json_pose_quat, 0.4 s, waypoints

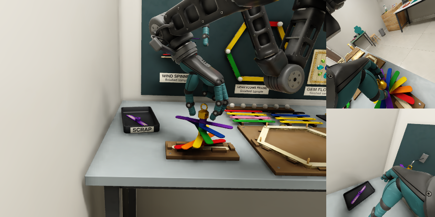R 466 -157 268, 29 26 -92, 67 -74 0, 96, tips 15 -12 123, 21 106 124, 4 106 125, -13 107 122. L 454 75 111, 0 0 -100, 92 -39 0, 36, tips 15 -21 124, 24 -72 126, 6 -72 125, -10 -42 59. Camera 571 639 300, -3 -95 -31, -100 2 3
{"right": {"position": [0.466, -0.157, 0.268], "rotation": [0.072, -0.914, -0.353, -0.186], "gripper": 0.096, "thumb": [0.015, -0.012, 0.123], "index": [0.021, 0.106, 0.124], "middle": [0.004, 0.106, 0.125], "ring": [-0.013, 0.107, 0.122]}, "left": {"position": [0.454, 0.075, 0.111], "rotation": [0.002, -0.833, -0.553, 0.000], "gripper": 0.036, "thumb": [0.015, -0.021, 0.124], "index": [0.024, -0.072, 0.126], "middle": [0.006, -0.072, 0.125], "ring": [-0.010, -0.042, 0.059]}}

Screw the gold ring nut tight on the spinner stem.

{"right": {"position": [0.465, -0.158, 0.268]}, "left": {"position": [0.454, 0.074, 0.111], "rotation": [0.001, -0.792, -0.611, 0.000], "index": [0.024, -0.073, 0.126], "middle": [0.006, -0.073, 0.126], "ring": [-0.010, -0.041, 0.066]}}
